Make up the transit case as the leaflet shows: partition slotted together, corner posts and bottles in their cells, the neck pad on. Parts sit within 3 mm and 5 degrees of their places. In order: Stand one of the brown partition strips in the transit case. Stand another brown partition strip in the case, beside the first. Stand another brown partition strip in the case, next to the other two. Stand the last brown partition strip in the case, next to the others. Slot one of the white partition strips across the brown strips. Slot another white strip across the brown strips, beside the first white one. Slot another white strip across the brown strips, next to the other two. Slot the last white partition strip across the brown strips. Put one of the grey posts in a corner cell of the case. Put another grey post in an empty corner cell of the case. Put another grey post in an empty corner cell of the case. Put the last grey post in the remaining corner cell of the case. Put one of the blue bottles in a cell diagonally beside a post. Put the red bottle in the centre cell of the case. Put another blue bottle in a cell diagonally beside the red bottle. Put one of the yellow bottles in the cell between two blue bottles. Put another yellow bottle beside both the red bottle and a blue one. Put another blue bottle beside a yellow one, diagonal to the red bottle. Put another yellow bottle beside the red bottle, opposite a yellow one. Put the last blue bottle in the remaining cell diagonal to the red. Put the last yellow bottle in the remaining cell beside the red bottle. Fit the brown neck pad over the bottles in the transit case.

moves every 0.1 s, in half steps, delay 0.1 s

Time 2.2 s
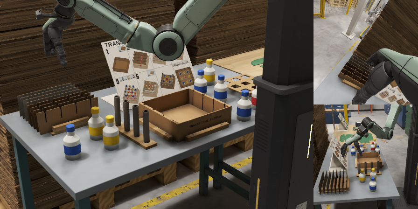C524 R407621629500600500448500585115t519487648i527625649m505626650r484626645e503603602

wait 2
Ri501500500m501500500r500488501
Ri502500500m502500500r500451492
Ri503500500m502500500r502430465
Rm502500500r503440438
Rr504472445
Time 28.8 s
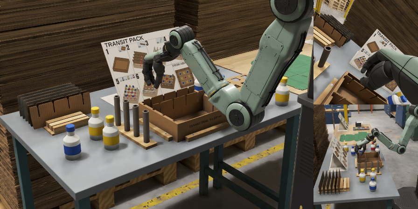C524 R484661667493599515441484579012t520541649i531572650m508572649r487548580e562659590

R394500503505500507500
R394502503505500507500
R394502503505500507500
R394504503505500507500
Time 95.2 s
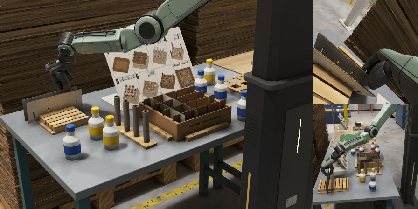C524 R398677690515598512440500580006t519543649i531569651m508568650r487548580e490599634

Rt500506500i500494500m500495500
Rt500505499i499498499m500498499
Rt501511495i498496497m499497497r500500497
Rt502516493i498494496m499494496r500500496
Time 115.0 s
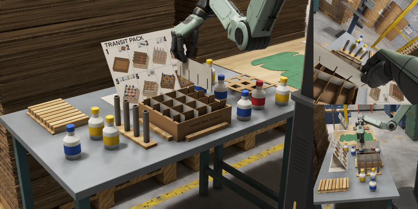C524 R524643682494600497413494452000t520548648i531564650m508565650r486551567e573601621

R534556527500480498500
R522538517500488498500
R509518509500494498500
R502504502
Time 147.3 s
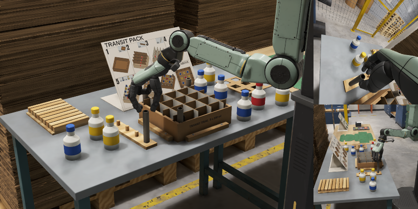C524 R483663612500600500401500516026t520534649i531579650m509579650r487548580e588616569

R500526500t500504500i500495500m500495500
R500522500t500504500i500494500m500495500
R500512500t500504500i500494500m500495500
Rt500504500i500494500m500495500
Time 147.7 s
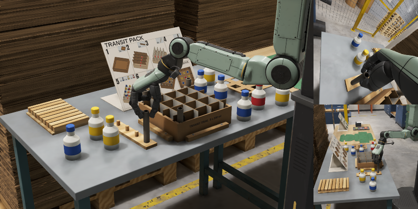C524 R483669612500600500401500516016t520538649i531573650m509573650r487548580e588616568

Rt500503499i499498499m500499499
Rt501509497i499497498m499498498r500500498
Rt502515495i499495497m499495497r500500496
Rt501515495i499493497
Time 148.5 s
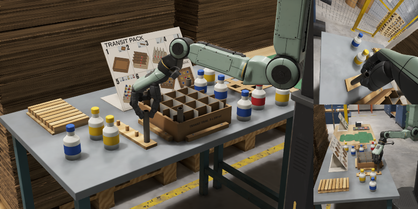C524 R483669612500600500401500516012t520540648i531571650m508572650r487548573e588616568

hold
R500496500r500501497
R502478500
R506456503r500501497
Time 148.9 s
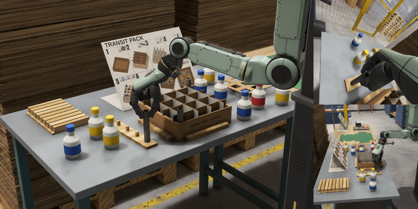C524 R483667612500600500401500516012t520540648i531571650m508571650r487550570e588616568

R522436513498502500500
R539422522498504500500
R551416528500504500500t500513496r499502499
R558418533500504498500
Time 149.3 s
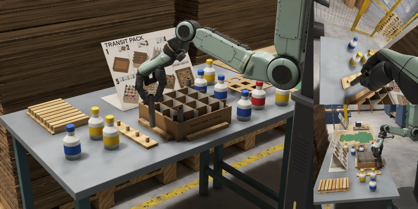C524 R491650617499600500402499519012t520540648i531571650m508571650r487551568e590616567

R565426536498504498500
R571436539498506498500
R580452544500506498500
R588468549500504498500
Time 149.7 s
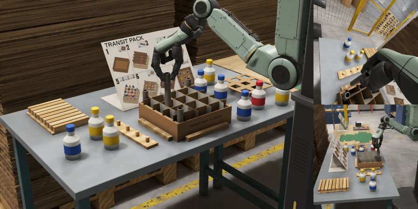C524 R507636625499600500403499523012t520540648i531571650m508572650r486552567e590616565

R589484552500504498500
R589496552501506496500
R590506550499506496500
R590512550
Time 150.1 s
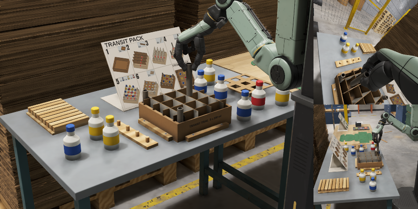C524 R527634636499600500404499526012t520540648i531571650m508572650r486552567e589616563

R590520550500504498500
R590528550500506498500
R588534547501506496500
R582538546501504496500
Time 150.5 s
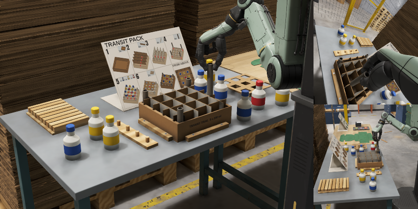C524 R547639647499600500405499530012t520540648i531571650m508572650r486552567e587616564

R563534538500504498500
R545526525
R525516512
hold
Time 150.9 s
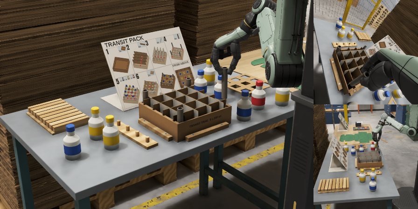C524 R557645653499600500405499531012t520540648i531571650m508572650r486552567e587616567

hold
R502502502502500500500
R506506503504500503500
R506510501504500503500
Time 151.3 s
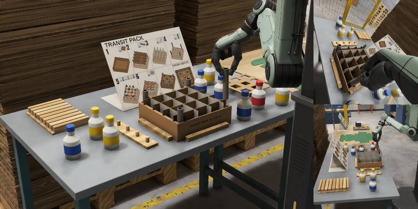C524 R558646653498600501405498531012t520540648i531571650m508572650r486552567e587616566

R506512499504500503500
R504516499
R500518500
R493518503
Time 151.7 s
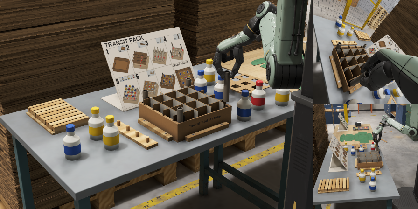C524 R559649653497600503405496531012t520540648i531571650m508572650r486552567e587616564

R488518502
R490522501
R498524500
R502528498
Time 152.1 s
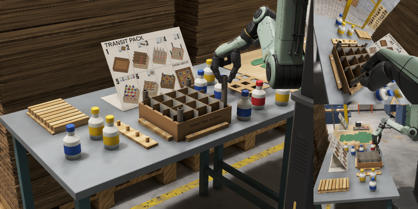C524 R557654653497600503405497531012t520540648i531571650m508572650r486552567e587616563

R504532499m499493496
R504540501
R502546500t500512497
R502546498
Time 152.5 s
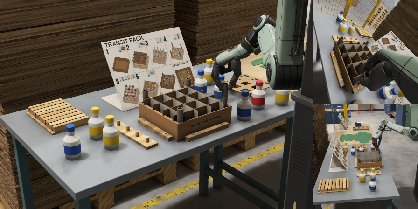C524 R558662653497600503405497531012t520540648i531571650m507571649r486552567e587616562

R502544498
R500534500
R500522500
R500508500500500500500
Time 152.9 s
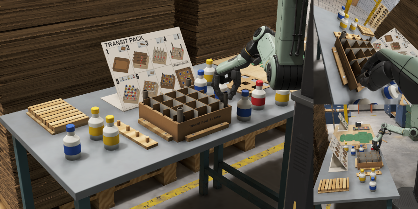C524 R558670653497600503405497531012t519540648i530570650m507571649r486552567e586616561

R500502500
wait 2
Rt500510497i499495498m500496498
R500502500t500503499i500498499m500498499
Rt500499500i500501500m500501500
R500502500
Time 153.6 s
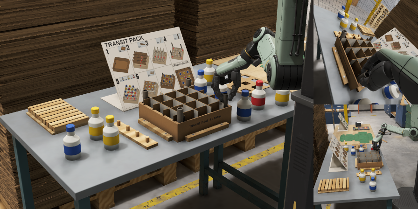C524 R558671653497600503405497531013t519539648i531571650m507572649r486552567e586616561

Rt500499500i500501500m500501500
Rt500499500i500501500m500501500
Rt500497500i500503500m500503500
R500498500t500493500i500509500m500508500r500498503
R500478500t500491500i500511500m500511500r500499506
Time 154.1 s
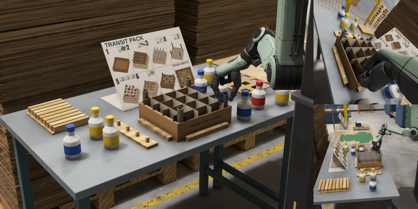C524 R558671653497600503405497531019t519536648i531574650m507574649r486552567e586616561

R502454502500502500500t500490500i500511500m500511501r500499506
R508430503500508502500t500494500r501499507
R515412506501514504500r501499506
R523400507501518504500m501501500r500498505
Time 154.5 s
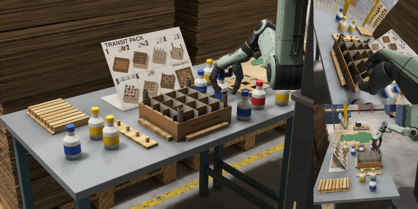C524 R559659654496600503407495535041t519526648i531586650m507586650r486550575e586616561

R525394508499520506500r500499503
R525394510501520506500
R531402513501522506500
R552432520501522506500
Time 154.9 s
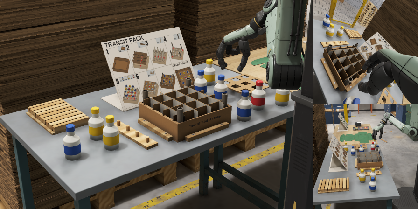C524 R565636656492600506413490549042t519525648i531587650m508587650r487549579e586616565

R569466526501522506500
R563498523501518504500
R546516519500512502500
R523514509500506500500
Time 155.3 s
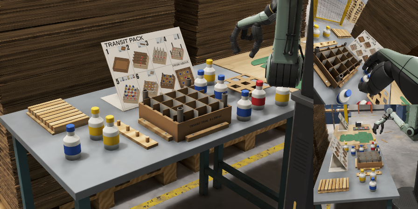C524 R577630660489599509422486561042t519525648i531587650m508587650r487549579e587616568

hold
hold
hold
R502502500
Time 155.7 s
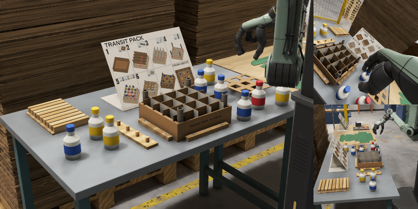C524 R579631661489599509423486562042t519525648i531587650m508587650r487549579e587616568

R502508500e500508500
R500520500e500520500
R498534500e500534500
R500546500e500540498
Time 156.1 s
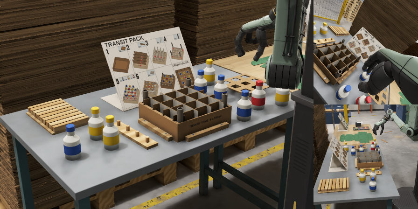C524 R579634661489599509423486562042t519525648i531587650m508587650r487549579e586620568

R500550500e499542496
R500548500e498540498
R500542500e500540500
R500538500e500540502
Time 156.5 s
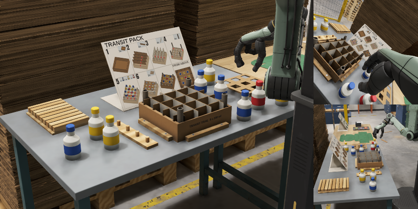C524 R579646661489599509423486562042t519525648i531587650m508587650r487549579e586630567

R500540500e500540500
R500538500e500540502
R500538500e500540502
R500538500e500540502
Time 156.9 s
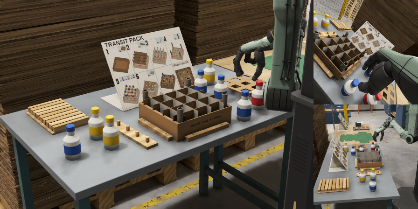C524 R579654661489599509423486562042t519525648i531587650m508587650r487549579e586639567

R500538500e500540502
R500532500e501540504
R500520500e503534507
R500508500
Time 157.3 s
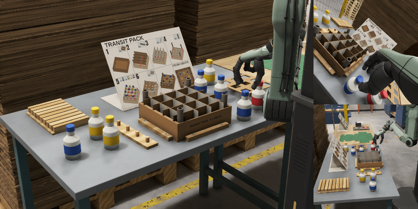C524 R579662661489599509423486562042t519525648i531587650m508587650r487549579e586647568

hold
hold
hold
hold
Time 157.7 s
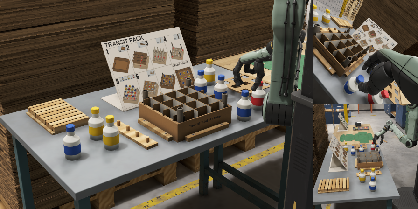C524 R579662661489599509423486562042t519525648i531587650m508587650r487549579e587647568

R499512504t501502500i500498500m500498500
R499524506t501505500i500495500m500495500
R497528504
R498526502t500504500i500495500m500495500
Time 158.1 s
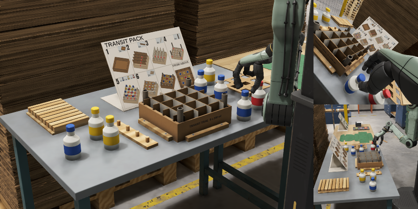C524 R579667662489599509423486562034t520529648i531582650m508583650r487549579e586647567

R500524500t500503500i500495500m500495500
R500520500t500503500i500495500m500495500
R500512500t500503500i500495500m500495500
Rt500504500i500495500m500495500
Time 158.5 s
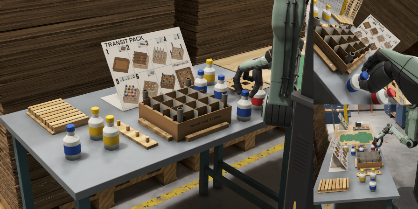C524 R579671662489599509423486562025t520533649i531577650m508577650r487549579e586647566

Ri500499500m500495500
Rt500503499i500498499m500499499
Rt500510497i499495498m499496497r500500497
Rt501516495i499492497m499493496
Rt501512497i499494498m500495498r500500496
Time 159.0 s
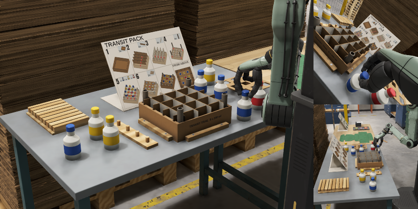C524 R579671662489599509423486562021t520535648i531575650m508575649r487549577e586647566

Rt501512497i499493498m500494498r500500497
Rr500500497
Rt501513497r500500497
Rr500501497
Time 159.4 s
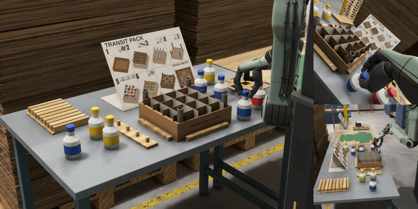C524 R579671662489599509423486562021t520535648i531575650m508575649r487549573e586647566

R500496500r500501497
R498480500t501514496i499492498r500501497
R492458499500498500500m500493498r500501497
R484432498t501515496r500501497
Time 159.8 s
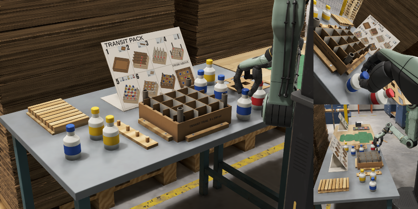C524 R578666662489599509423486562021t520535648i531575650m508575649r487550569e586647567

R480414497500498500500t502516496i498492498m499492497r500501498
R476406497t502517495i498491497r500501499
R472406496498496502500
R468408499m500492497
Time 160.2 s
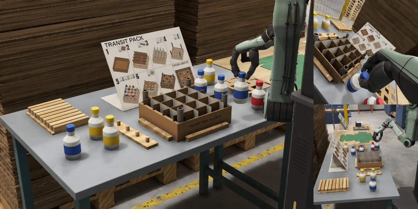C524 R574649661490599509422486561020t520535648i531575650m507574649r487551568e588647573

R458418508500496502500
R436444521
R420474525500496500500
R415492498
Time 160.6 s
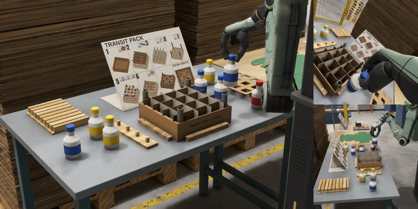C524 R560634665490599508420487559020t520535648i531574650m508574649r487552567e588645590

R420502466500498502500
R432524452500496502500
R448544458
R467548475502498502500
